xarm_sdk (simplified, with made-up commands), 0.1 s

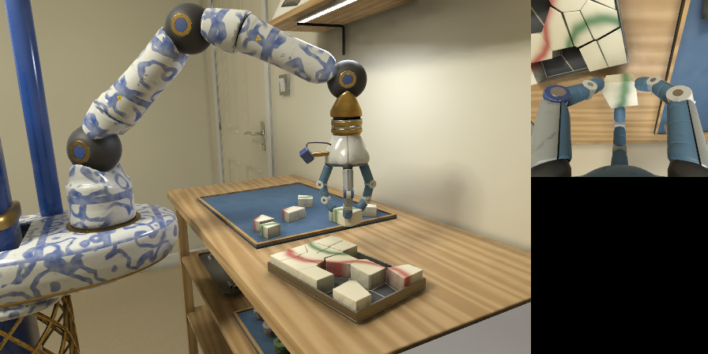R 511 -311 94, 0 0 -100, 55 83 0, 48, tips 0 -32 146, 28 16 146, -28 16 146. Base. Camera 64 -911 310, 40 89 -19, 91 -42 -4
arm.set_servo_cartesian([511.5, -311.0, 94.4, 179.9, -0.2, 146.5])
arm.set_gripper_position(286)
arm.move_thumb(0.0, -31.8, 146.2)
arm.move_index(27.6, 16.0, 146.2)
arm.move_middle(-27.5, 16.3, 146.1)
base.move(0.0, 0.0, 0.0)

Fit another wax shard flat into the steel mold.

arm.set_servo_cartesian([489.8, -366.0, 90.2, 180.4, -0.1, 149.0])
arm.set_gripper_position(196)
arm.move_thumb(0.0, -25.3, 144.2)
arm.move_index(20.5, 11.7, 143.8)
arm.move_middle(-19.9, 10.9, 143.7)
base.move(0.0, 0.2, 0.0)
